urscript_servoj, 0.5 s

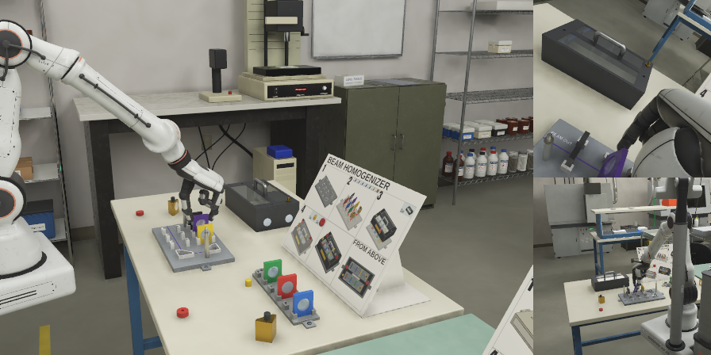R joints 12 4 127 15 19 -18, 572 -58 82, -4 15 -99, 97 -23 -8, 23, tips 22 36 176, 22 97 178, 9 64 89, -14 61 79, -31 60 72. Torso joints 529. Camera -135 -1315 625, 58 76 -29, 80 -60 0
servoj([0.2156, 0.0690, 2.2216, 0.2547, 0.3388, -0.3154])
rq_move(212)
set_thumb([0.022, 0.036, 0.176])
set_index([0.022, 0.097, 0.178])
set_middle([0.009, 0.064, 0.089])
set_ring([-0.014, 0.061, 0.079])
set_little([-0.031, 0.060, 0.072])
set_torso([0.529])

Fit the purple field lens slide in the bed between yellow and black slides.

servoj([0.1803, 0.0572, 2.2375, 0.0882, 0.2979, -0.1226])
rq_move(240)
set_thumb([0.023, 0.060, 0.170])
set_index([0.025, 0.073, 0.171])
set_ring([-0.014, 0.062, 0.079])
set_little([-0.030, 0.059, 0.072])
